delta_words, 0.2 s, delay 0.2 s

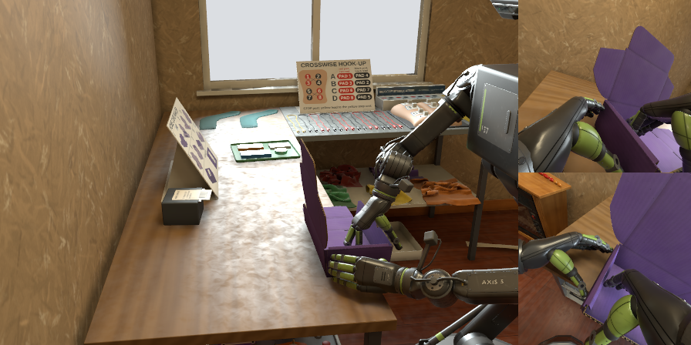R 281 643 1113, 25 95 -18, -96 23 -12, 96, tips 15 -12 123, 20 96 127, 4 106 125, -13 107 122, -28 104 102. L 223 643 1061, -23 40 89, 96 26 12, 96, tips 15 16 120, 21 -104 124, 4 -106 125, -13 -107 122, -28 -104 102. Base. Camera 1447, -1 36 93, 100 2 0

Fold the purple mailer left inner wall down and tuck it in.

R right 0 tipaway 0t500500500i501509497m499501500r500500500l500500500 L right 6 up 14 tipnear 6 ccw 2 tipleft 15t500496503i500499501m500500500r500500500l501501500 B500500500
